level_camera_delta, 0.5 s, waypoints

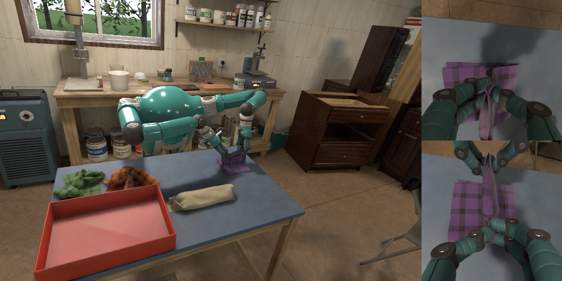R 136 612 1034, 62 78 9, 42 -23 -88, 0, tips 0 -6 143, 12 6 144, -12 6 146. L 244 612 1078, 6 97 -22, 40 -22 -89, 0, tips 0 5 142, 12 -7 145, -12 -9 145. Base. Camera 689, 5 46 89, 99 -11 0

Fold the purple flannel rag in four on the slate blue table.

R487521529497500502500t500515492i500488494m500485492 L491520525498500499500t500484491i500514494m500514493 B500500500
